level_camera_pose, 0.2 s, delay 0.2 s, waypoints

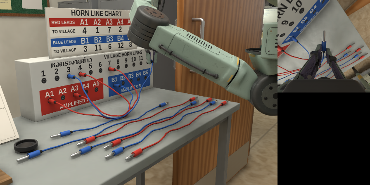R 53 150 1138, 0 100 6, 99 0 11, 12. Base. Camera 324, 0 25 97, 100 1 0
R513537535500600506599500511012 B500500500

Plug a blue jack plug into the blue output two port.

R507538535497600506591500541000 B499500500
